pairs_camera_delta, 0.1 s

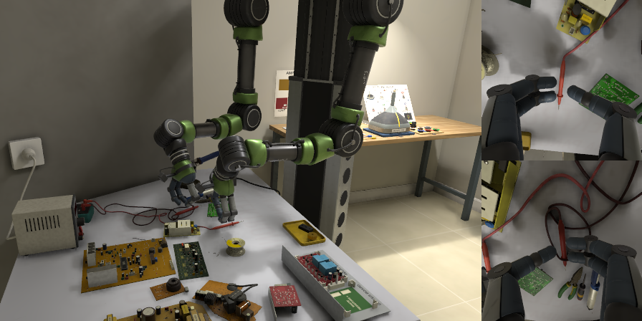R -181 144 1182, -2 95 31, -72 -23 66, 14, tips 0 -16 130, 12 15 130, -12 15 130. L -56 174 1099, -3 95 32, -45 -29 84, 14, tips 0 16 129, 12 -15 131, -12 -14 130. Base. Camera 543, 2 -95 -31

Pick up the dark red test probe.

R: position x=-1 y=+12 z=+6 grip=+1 thumb thumb_x=+0 thumb_y=+0 thumb_z=+0 index index_x=+0 index_y=+0 index_z=+0 middle middle_x=+0 middle_y=+0 middle_z=+0 | L: position x=+0 y=+0 z=+0 grip=-1 thumb thumb_x=+0 thumb_y=+0 thumb_z=+0 index index_x=+0 index_y=+1 index_z=-1 middle middle_x=+0 middle_y=+0 middle_z=+0 | base forward=+0 left=+0 turn_left=+0.0
